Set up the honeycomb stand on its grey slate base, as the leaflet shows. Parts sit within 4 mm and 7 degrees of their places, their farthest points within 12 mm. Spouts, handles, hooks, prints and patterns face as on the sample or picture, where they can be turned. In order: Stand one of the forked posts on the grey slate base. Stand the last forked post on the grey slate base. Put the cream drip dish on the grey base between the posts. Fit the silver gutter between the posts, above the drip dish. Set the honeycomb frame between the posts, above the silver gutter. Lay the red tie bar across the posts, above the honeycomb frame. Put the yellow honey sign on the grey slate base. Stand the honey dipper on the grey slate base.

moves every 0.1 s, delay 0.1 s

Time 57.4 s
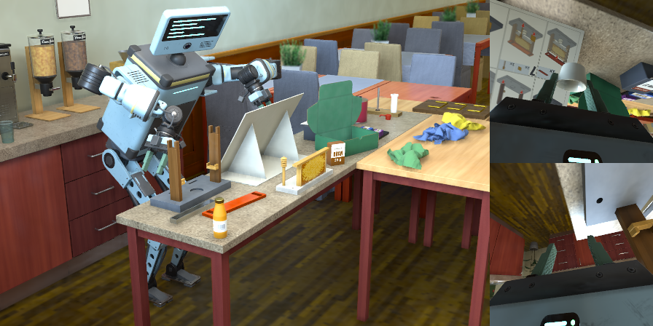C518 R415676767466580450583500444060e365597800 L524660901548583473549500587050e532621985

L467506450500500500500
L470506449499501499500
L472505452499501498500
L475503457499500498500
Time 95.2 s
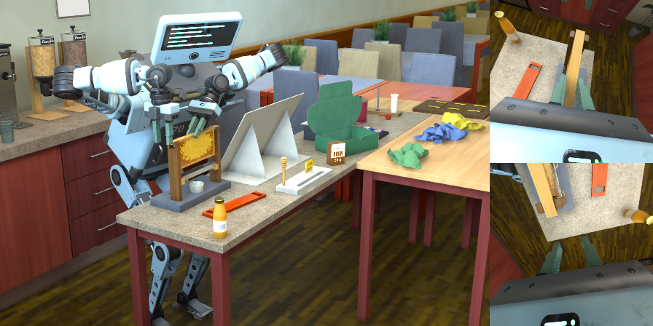C518 R434637726500600500583500444038e358589741 L452642764460572443417499556019e528586848

L500505501
L500505501
L500505500
L500505500
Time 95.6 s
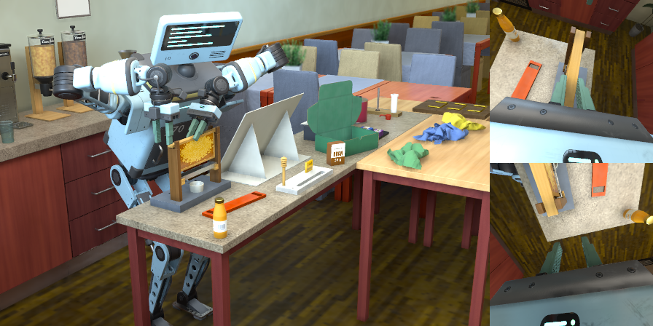C518 R434637726500600500583500444038e358589741 L452644764460572443417499556019e528587848

L500504501
L500502501
hold
L500499500500500500500
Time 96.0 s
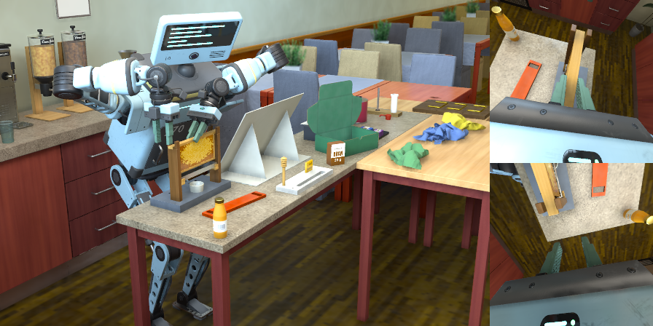C518 R434637726500600500583500444038e358589741 L452645764460571442417499556019e528587848

hold
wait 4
R506499501500500500540 L500499500500500500519
R514498501
R530496501 L500492501
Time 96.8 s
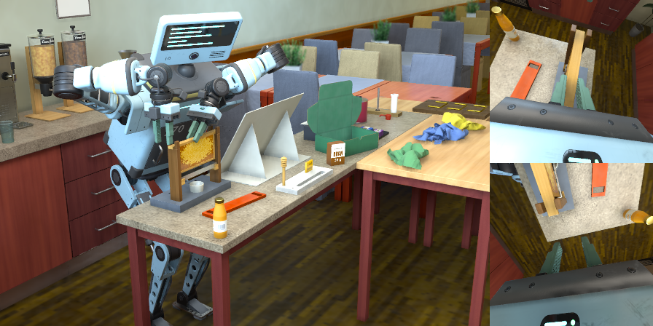C518 R436637726500600500583500444038e361587741 L451645764460571442417499556028e528587848

R544497502500500501500 L501485501
R553504505503500498500 L503478505496500503500
R554515509508500494500 L506475512492500505500e518500520
R551528514515502489500 L515476524489500507500e532509533
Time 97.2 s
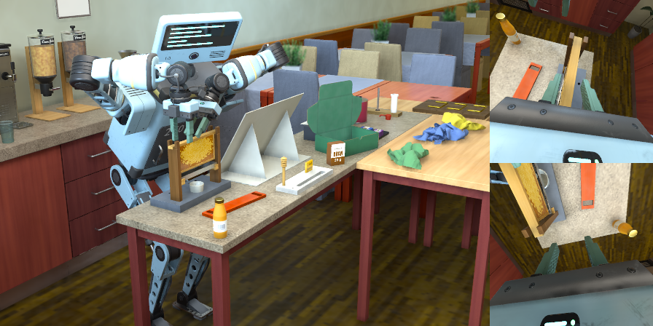C518 R458639728503600505583500444071e380581740 L453636766457566438417499556038e532586853

R546539518520505486500 L526479535488500508500e540513547
R542546521522506484500 L534482543491500507500e539512558
R539548522521505483500 L538484546494500505500e533510565
R535550521520505483500 L540487546498501502500e526510567
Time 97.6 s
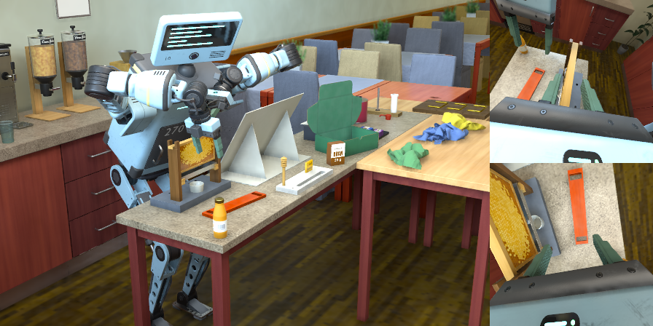C518 R477658737525591533578501438078e388595732 L467627784452552430417499556038e548591877

R532550519519505484500 L542489546502501499500
R527550515515505487500 L543490547505500497500
R520547512511504489500 L543491548507500495500
R512535507507502493500 L543490548509501494500
